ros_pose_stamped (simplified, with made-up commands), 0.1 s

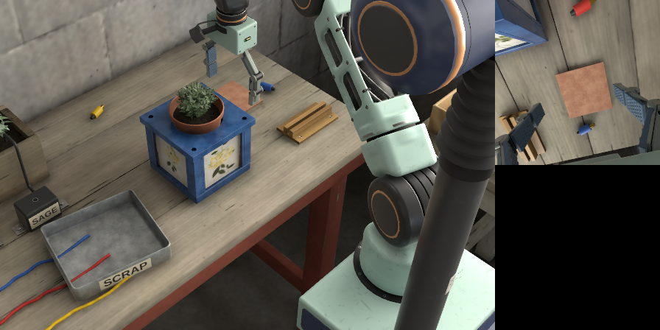R 626 -188 58, 1 -1 -100, 100 0 1, 127. Base. Camera -294 657 1025, 51 -50 -70, -69 -72 0
pose: {position: {x: 0.6256, y: -0.1877, z: 0.0578}, orientation: {x: 0.709, y: 0.705, z: 0.000, w: 0.005}}
gripper: {position: 0.1272}
base: {forward: 0.0000, left: 0.0000, turn_left: 0.000}

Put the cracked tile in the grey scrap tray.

pose: {position: {x: 0.6370, y: -0.1945, z: 0.0569}, orientation: {x: 0.709, y: 0.705, z: 0.000, w: 0.006}}
base: {forward: -0.0001, left: 0.0000, turn_left: 0.000}
